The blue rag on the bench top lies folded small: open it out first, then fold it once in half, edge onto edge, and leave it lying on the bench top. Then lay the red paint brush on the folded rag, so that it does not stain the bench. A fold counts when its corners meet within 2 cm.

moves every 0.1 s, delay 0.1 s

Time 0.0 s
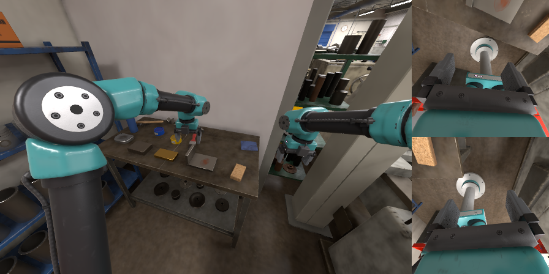C534 R594604356501600500599499483094 L481599386500600500599500483094

hold
R500503507500504502500
R499507519499510504496
R499511528498514505500
R499513531499516506500
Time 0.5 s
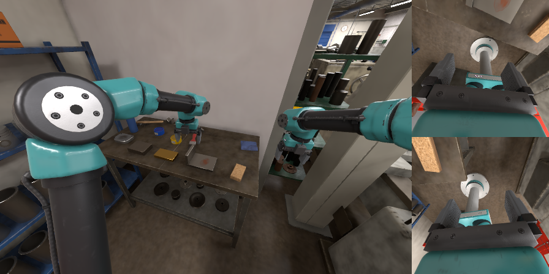C534 R594606361497600499596503474090 L481599386500600500599500483094

R499513531499517507500
R498512532499518507496
R498512533498517506500
R499513532498517506500
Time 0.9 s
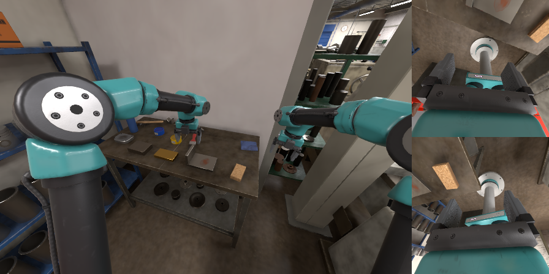C534 R593611375486599500585511449086 L481599386500600500599500483094

R499513532499517507500
R499512532499517507496
R499513533499517506500
R499513533499517506500
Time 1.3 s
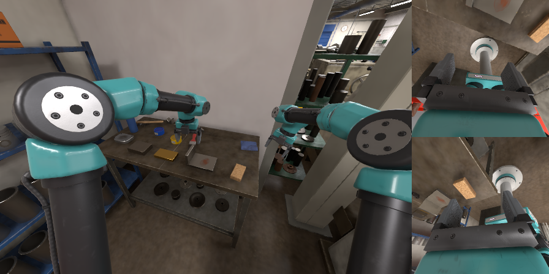C534 R593617389477597502568518429082 L481599386500600500599500483094

R499512533499517506500
R499512533499517507496
R499512533499517507500
R499512532499517506500
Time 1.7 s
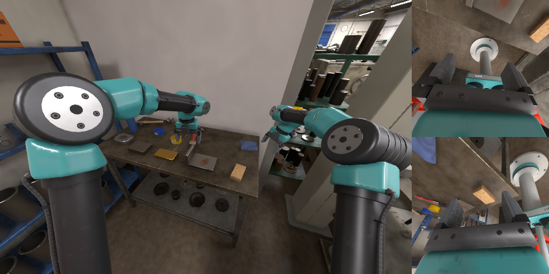C534 R593623404468595507545522413078 L481599386500600500599500483094

R499513533499517506500
R499513532499517507496
R499513532499517507500
R500513532499517506500
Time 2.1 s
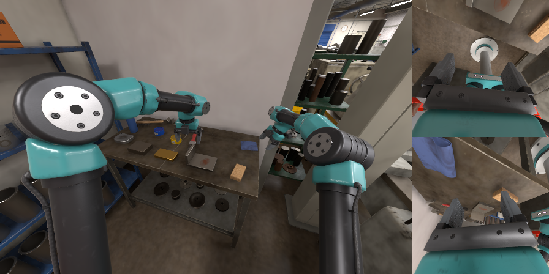C534 R592628418462591514519523404074 L481599386500600500599500483094

R500513530499517506500
R499514528499517507496
R499516527499516506500
R499520528499516506500
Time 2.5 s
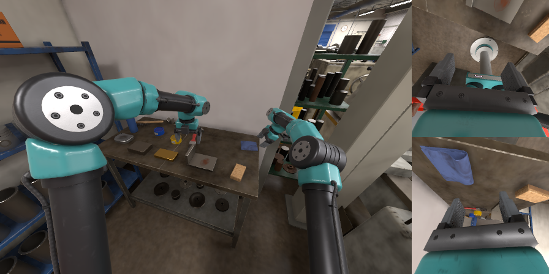C534 R592634431458588523491521403070 L481599386500600500599500483094

R499522528498516506500
R500524527498516506496
R500523524500516506500
R500520520502516505500
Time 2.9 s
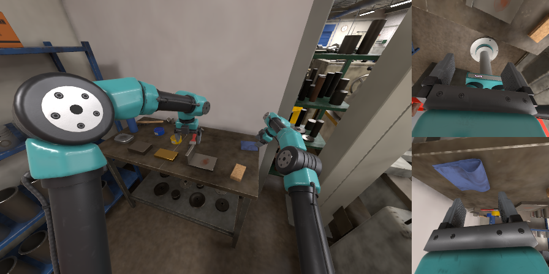C534 R592644443457585531466517407066 L481599386500600500599500483094

R500513514502511503500
R500506506501505501500
hold
hold
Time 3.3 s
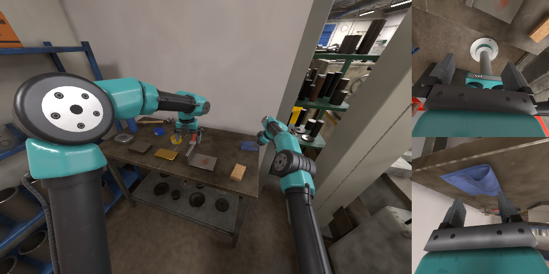C534 R592649448458582539453517413066 L481599386500600500599500483094

hold
R500501500
R500503501
R500505501
R500506501
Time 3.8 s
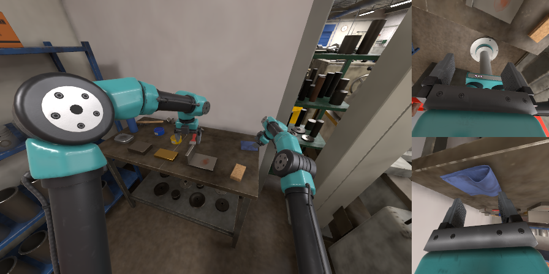C534 R592650448459582539453517413066 L481599386500600500599500483094

R500506501
R500506501
R500505501
R500505501
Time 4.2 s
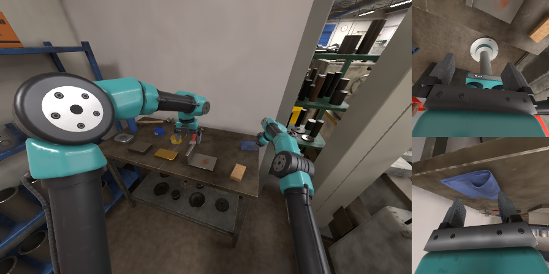C534 R592652448459582539454517413066 L481599386500600500599500483094

R500505501
R501505500
R500505500
R500506500
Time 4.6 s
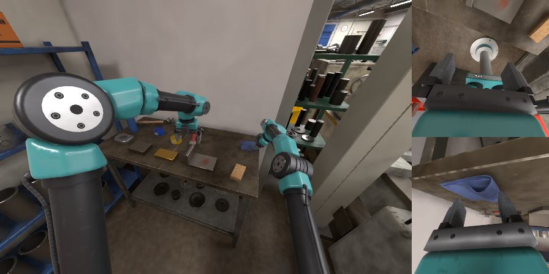C534 R592655448459582539454517413066 L481599386500600500599500483094

R500506500
R500506500
R500506500
R500506500
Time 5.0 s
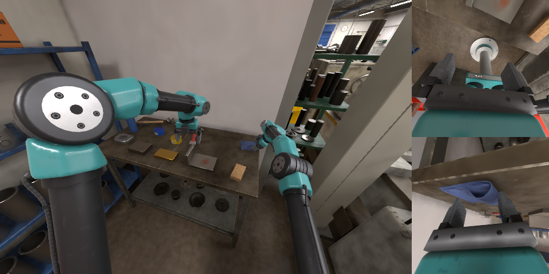C534 R592657448459582539454517413066 L481599386500600500599500483094

R500505500
R500505500
R500505500
R500506500
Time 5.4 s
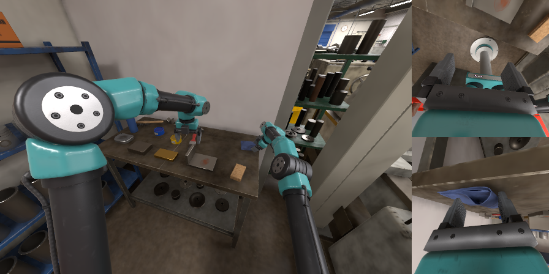C534 R592659448459582539454517413066 L481599386500600500599500483094

R500500500
hold
hold
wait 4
R501497500
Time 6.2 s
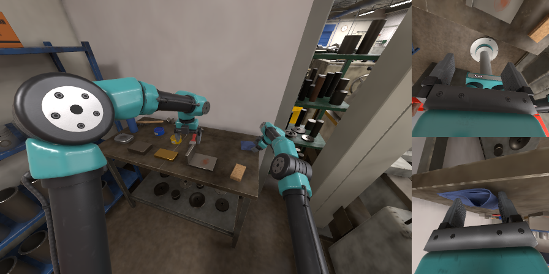C534 R592660448458582539454517413066 L481599386500600500599500483094

R501495500500500500490
R500495500
R499497500
hold
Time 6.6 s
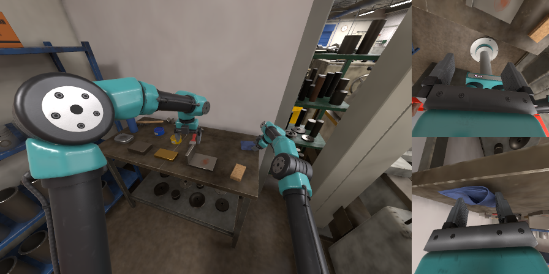C534 R592658448459582539454517413056 L481599386500600500599500483094

hold
R500500500500500500486
hold
R500501500
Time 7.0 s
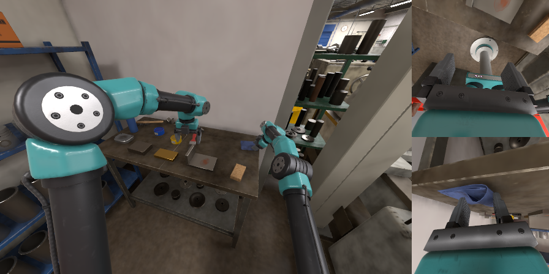C534 R592658448459582539454517413043 L481599386500600500599500483094

hold
R500501500500500500486
hold
hold
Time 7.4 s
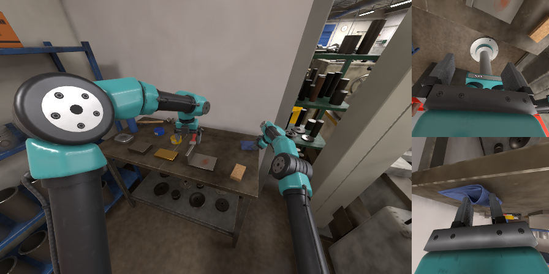C534 R592658448459582539454517413029 L481599386500600500599500483094

hold
R500501500500500500490
R500501500500500500490
R500501500500500500494
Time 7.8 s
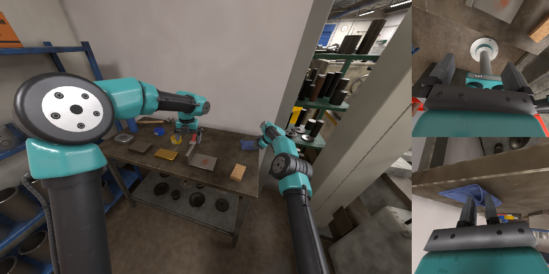C534 R592658448459582539454517413018 L481599386500600500599500483094

hold
hold
hold
R500500501500500500493
R500500500500500500493
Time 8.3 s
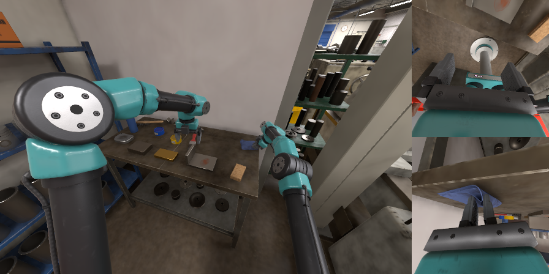C534 R592659448459582539454517413014 L481599386500600500599500483094

R500501500
R500500500501500500495
hold
hold
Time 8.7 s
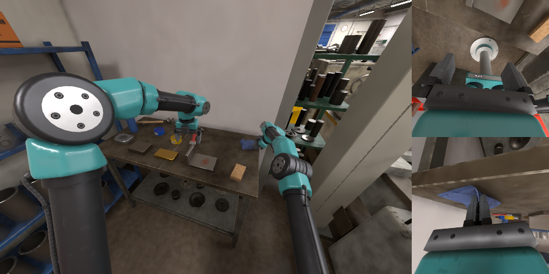C534 R592659448459582539454518413003 L481599386500600500599500483094

hold
hold
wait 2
R497490498499499499500 L503502501503503498496
R494480495498499498500 L506504502506507496491
